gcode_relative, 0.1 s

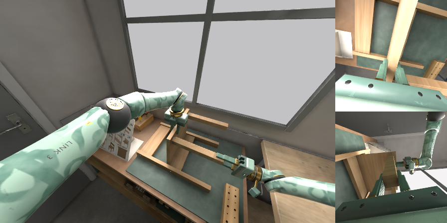R 418 -207 261, 41 91 1, -13 5 99, 32. L 561 -12 275, 0 1 -100, -41 -91 0, 20. Base. Head 3 36. Camera 121 5 733, 80 5 -59, 6 -100 0

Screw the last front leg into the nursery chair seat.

T1 G91 G1 X0.1 Y0.0 Z0.3 A5.1 B11.3 C0.6 S21.3
T2 G91 G1 X0.0 Y0.0 Z0.0 A0.0 B0.0 C0.0 S0.0
